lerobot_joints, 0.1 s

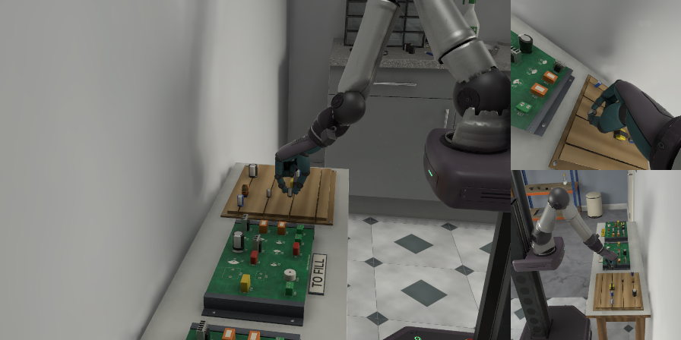R joints 41 41 44 134 39 -35 -52, 454 4 63, 4 0 -100, 100 -7 4, 1, tips 15 34 124, 16 58 125, 7 44 67, -10 40 59, -21 40 54. Torso joints 643. Base. Camera 347 1111 586, 15 -91 -39, -99 -17 -1
{"j1.pos": 40.9, "j2.pos": 41.1, "j3.pos": 44.5, "j4.pos": 134.0, "j5.pos": 38.7, "j6.pos": -34.7, "j7.pos": -51.7, "grip.pos": 2, "thumb_x.pos": 15.1, "thumb_y.pos": 34.3, "thumb_z.pos": 123.7, "index_x.pos": 16.2, "index_y.pos": 57.9, "index_z.pos": 124.9, "middle_x.pos": 6.6, "middle_y.pos": 43.8, "middle_z.pos": 67.0, "ring_x.pos": -9.7, "ring_y.pos": 40.1, "ring_z.pos": 59.2, "little_x.pos": -21.2, "little_y.pos": 39.6, "little_z.pos": 54.1, "t1.pos": 643.0, "forward.pos": 0.0, "left.pos": 0.0, "turn_left.pos": 0.0}

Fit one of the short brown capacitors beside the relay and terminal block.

{"j1.pos": 30.1, "j2.pos": 39.2, "j3.pos": 46.2, "j4.pos": 132.9, "j5.pos": 49.6, "j6.pos": -37.8, "j7.pos": -52.7, "grip.pos": 0, "thumb_x.pos": 15.8, "thumb_y.pos": 40.2, "thumb_z.pos": 121.8, "index_x.pos": 16.9, "index_y.pos": 52.5, "index_z.pos": 123.1, "middle_x.pos": 6.6, "middle_y.pos": 43.7, "middle_z.pos": 65.9, "ring_x.pos": -9.8, "ring_y.pos": 41.2, "ring_z.pos": 58.1, "little_x.pos": -20.8, "little_y.pos": 40.5, "little_z.pos": 52.8, "t1.pos": 642.6, "forward.pos": 0.0, "left.pos": 0.0, "turn_left.pos": 0.0}
